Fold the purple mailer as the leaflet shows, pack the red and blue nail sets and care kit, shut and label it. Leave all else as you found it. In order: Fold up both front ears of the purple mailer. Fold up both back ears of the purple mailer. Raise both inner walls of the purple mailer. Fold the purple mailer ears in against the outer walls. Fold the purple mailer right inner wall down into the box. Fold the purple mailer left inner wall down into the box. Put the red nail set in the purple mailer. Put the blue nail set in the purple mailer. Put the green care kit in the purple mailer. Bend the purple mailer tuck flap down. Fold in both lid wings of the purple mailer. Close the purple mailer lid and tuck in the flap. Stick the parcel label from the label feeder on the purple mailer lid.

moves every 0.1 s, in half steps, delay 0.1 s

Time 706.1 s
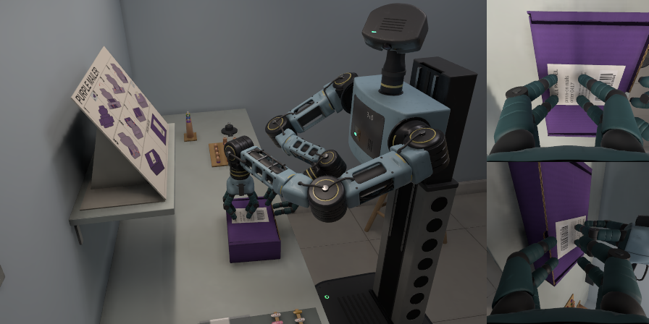C530 R517691519419559493441419495030t519477631i519523631m481523631r481477631e529663591 L491696516499600500600501509028t519522632i519477631m481477631r481522631e547650464

R509486604502500471500e473436600 L507492500
R484488621501498458500e498450654 L516484501m500497501
R465484627499496447500 L527478503i500500501
R449478626493492441500 L540480505i500503499m500502499
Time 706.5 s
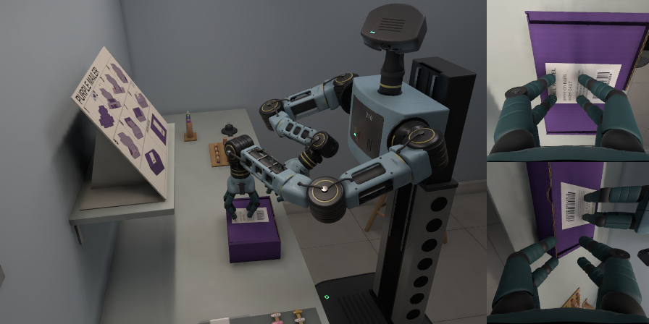C530 R518689536432573492427432494030t519477631i519523631m481523631r481477631e524653605 L493695516500600500600500509032t519522632i519474632m481474633r481522631e547650463

R439474623489490440500 L550488504m500504499
R429468616483488446500 L553500503i500503499e512508474
R427464605478488453500 L549508501
R446470572482492469500 L538518501
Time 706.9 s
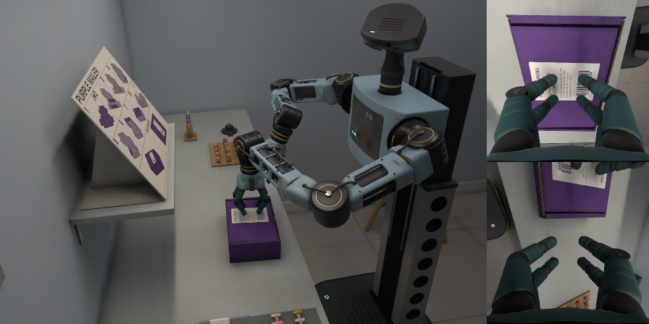C530 R508685556462591484409460492030t519477631i519523631m481523631r481477631e535643638 L500693517499600500600501509029t519522632i519477631m481477632r481522631e549652460

L523522501
R493494510 L512522500
L506518499
hold
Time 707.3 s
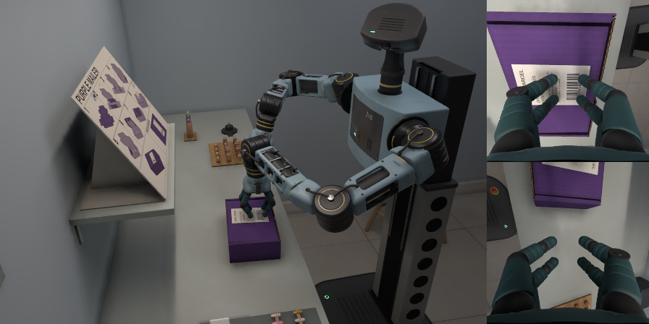C530 R503682563472593476405469492030t519477631i519523631m481523631r481477631e543638648 L504696517500600500600500509028t519522632i519478631m481478631r481522631e550653457

L504504498
L502486497503502499500
L500464488504502501500
L501440455509502504500
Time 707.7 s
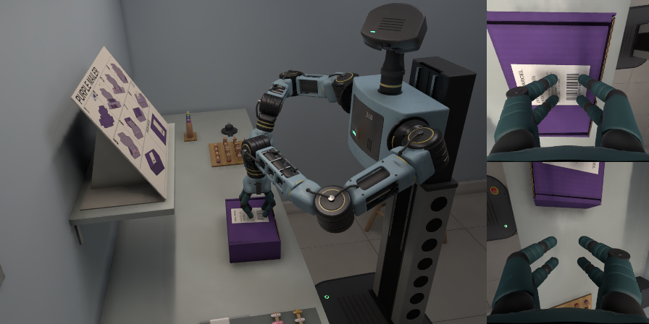C530 R503683563471593477405469492030t519477631i519523631m481523631r481477631e543638648 L504696517500600500600500509028t519522632i519478631m481478631r481522631e551654457

L501430415513500509500
L504436381517500511500
L504448362515500510500
L505458357512500508500
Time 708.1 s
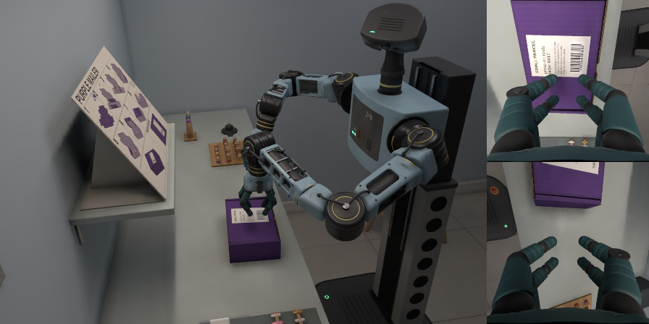C530 R503682563471593477405469492030t519477631i519523631m481523631r481477631e543638648 L504685503494599508600505508028t519522632i519478631m481478631r481522631e555651446

L506466356511500505500
L506470356509500504500
L507474361507500504500
L505482401
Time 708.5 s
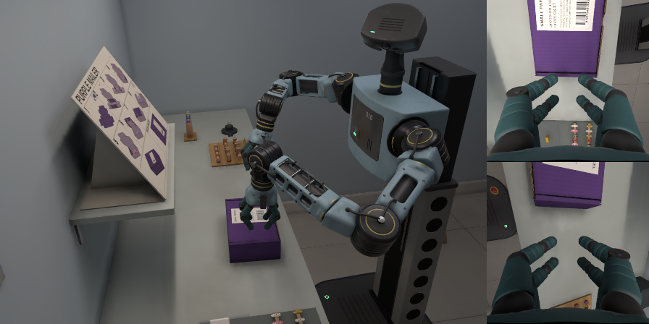C530 R503683563471593477405469492030t519477631i519523631m481523631r481477631e543638648 L504680482491599515599507509028t519522632i519478631m481478631r481522631e568649430

L503490447502500501500
hold
hold
hold
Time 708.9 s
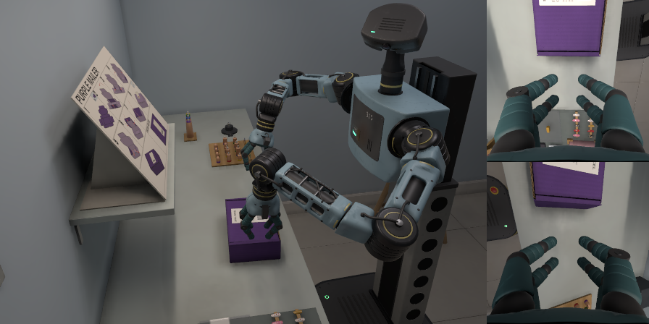C530 R503682563471593477405469492030t519477631i519523631m481523631r481477631e543638648 L505677469490598517599509509028t519522632i519478631m481478631r481522631e574647425

hold
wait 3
R504498501
hold
hold
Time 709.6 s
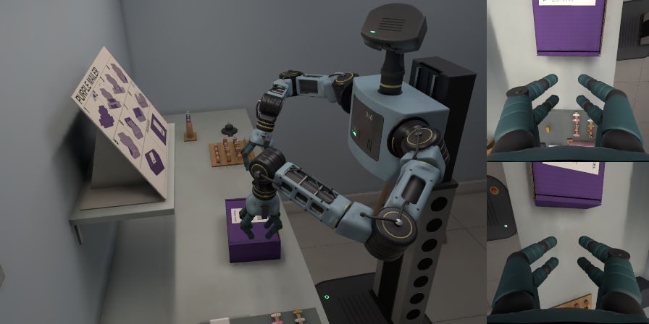C530 R503682563471593477405469492030t519477631i519523631m481523631r481477631e543638648 L505677469490598517599508509028t519522632i519478631m481478631r481522631e574647425

hold
hold
hold
hold
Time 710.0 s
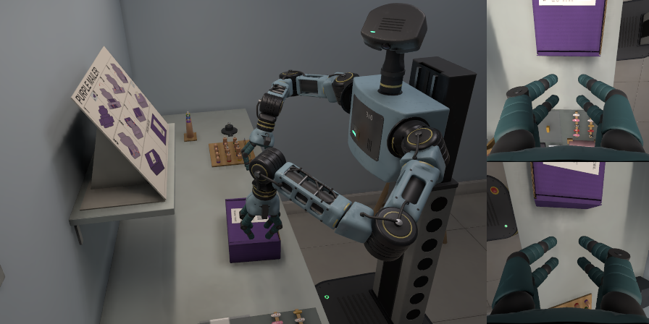C530 R503682563471593477405469492030t519477631i519523631m481523631r481477631e543638648 L505677469490598517599508509028t519522632i519478631m481478631r481522631e574647425

hold
hold
hold
hold
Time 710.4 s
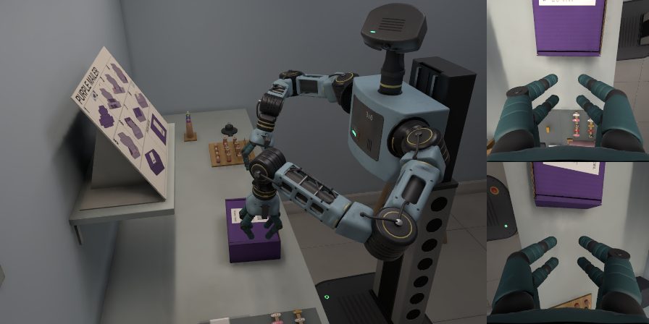C530 R503682563471593477405469492030t519477631i519523631m481523631r481477631e543638648 L505677469490598517599508509028t519522632i519478631m481478631r481522631e574647425

done
